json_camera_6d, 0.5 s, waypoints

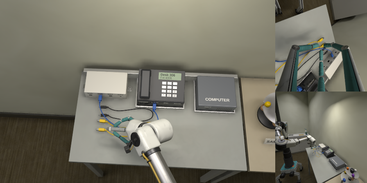R -100 158 1198, -59 8 80, -34 -93 -16, 20, tips 0 -16 199, 14 9 199, -15 9 199. Base. Camera 1248, -1 -40 -92
{"arm": {"position": [-0.100, 0.158, 1.198], "rotation": [-0.731, 0.370, -0.574, -0.342, -0.926, -0.161], "gripper": 0.020, "thumb": [0.000, -0.016, 0.199], "index": [0.014, 0.009, 0.199], "middle": [-0.015, 0.009, 0.199]}, "base": [0.000, 0.000, 0.000]}

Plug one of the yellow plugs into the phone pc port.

{"arm": {"position": [-0.135, 0.169, 1.233], "rotation": [-0.785, 0.426, -0.449, -0.383, -0.904, -0.189], "gripper": 0.021, "thumb": [0.000, -0.017, 0.200], "index": [0.014, 0.009, 0.199], "middle": [-0.015, 0.009, 0.199]}, "base": [0.000, 0.000, 0.000]}
